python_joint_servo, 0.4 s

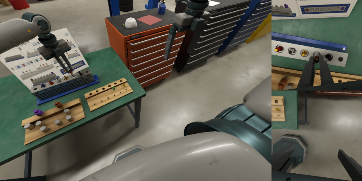R joints -16 127 20 121 -59 73 -142, 454 -397 287, 0 0 -100, 0 -100 0, 128. L joints 94 26 -92 73 -87 90 -107, 725 167 149, 0 0 -100, 42 -91 0, 14. Torso joints 687. Base. Camera 123 -30 583, 55 -23 -80, -39 -92 0
right.servo_j([-0.282, 2.217, 0.352, 2.107, -1.022, 1.271, -2.481])
right.gripper.move(0.128)
left.servo_j([1.632, 0.447, -1.606, 1.281, -1.518, 1.573, -1.870])
left.gripper.move(0.014)
torso.move(0.687)
base.move(0.000, 0.000, 0.000)

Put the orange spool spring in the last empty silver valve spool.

left.servo_j([1.594, 0.448, -1.618, 1.284, -1.543, 1.538, -1.868])
left.gripper.move(0.000)
